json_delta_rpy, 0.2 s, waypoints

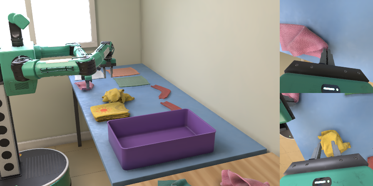R 614 -125 154, 0 0 -100, 100 -1 0, 35. L 492 49 32, 0 24 -97, 0 -97 -24, 3. Base. Camera 187 -2062 740, 30 89 -34, 94 -33 -2

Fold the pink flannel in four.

{"right": {"position": {"x": 0.0, "y": -0.1, "z": 0.0}}, "left": {"position": {"x": -0.2, "y": -1.3, "z": 0.2}, "rotation": {"roll": 0.5, "pitch": 0.0, "yaw": 0.0}, "grip": 0.14}, "base": {"forward": 0.1, "left": 0.2, "turn_left": 0.0}}
